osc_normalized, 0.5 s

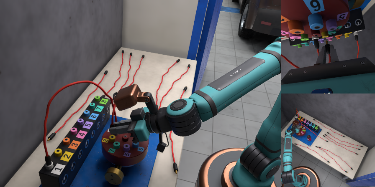R 699 259 170, 88 -14 -45, 16 99 0, 14. Base. Camera 600 834 704, 4 -83 -56, -99 -10 7

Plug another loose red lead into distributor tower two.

[-0.004, -0.012, -0.001, 0.000, 0.000, 0.000, 1.00, 0.000, 0.000, 0.000]
